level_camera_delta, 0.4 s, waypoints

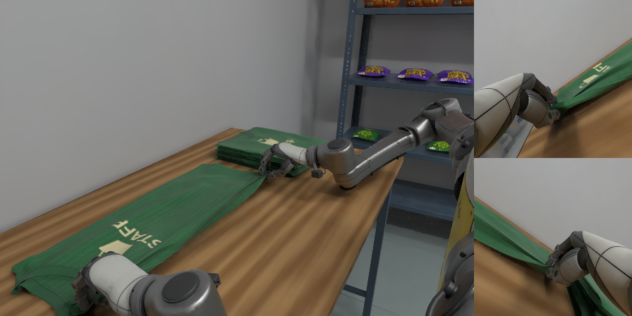R 89 441 1013, -52 79 32, -68 -61 42, 1, tips 18 45 133, 25 61 135, 7 63 135, -11 57 131. L -230 439 487, -52 79 32, 67 61 -41, 1, tips 18 -45 133, 25 -62 135, 6 -62 135, -11 -57 132. Base. Camera 475, 0 36 93, 100 0 0

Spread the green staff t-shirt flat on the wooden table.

R503503498500500499499t501512495i498491497m500495498r500501500 L503503498499500498499t501487495i498510497m501504498r500500500 B500500500
